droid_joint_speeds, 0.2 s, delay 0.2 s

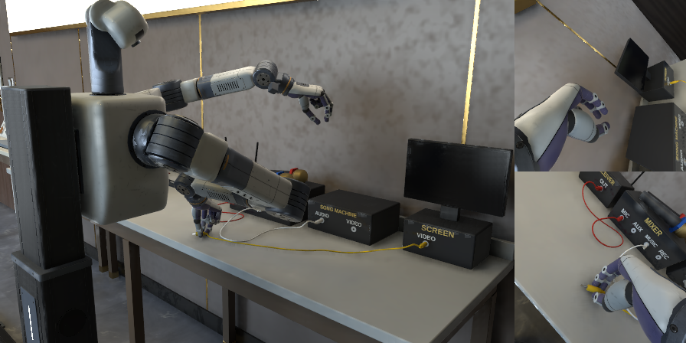R joints 60 13 -95 116 22 -86 87, 391 91 815, -3 6 -100, 95 31 -1, 6, tips 14 37 124, 24 57 126, 6 58 125, -10 40 60, -20 39 55. L joints 100 8 -82 69 72 -44 13, 685 -146 1169, 41 -20 -89, -51 76 -40, 12, tips 15 -33 124, 24 -60 126, 6 -60 125, -10 -40 66, -22 -39 60. Torso joints 673. Base. Camera -484 -976 1326, 71 67 -22, 69 -73 0

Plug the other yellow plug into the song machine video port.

[0.04, -0.01, 0.06, 0.04, 0.07, -0.07, -0.02, 1.00, 0.000, 0.000, 0.000, 0.000, 0.000, 0.000, 0.000, 0.000, 0.000, 0.000, 0.005, -0.007, 0.000, 0.005, -0.005, -0.08, -0.03, -0.03, -0.01, -0.10, 0.06, 0.05, 0.87, 0.000, 0.000, 0.000, 0.000, 0.000, 0.000, 0.000, 0.000, 0.000, 0.000, 0.000, 0.000, 0.000, 0.000, 0.000, 0.000, 0.000, 0.000, 0.00]
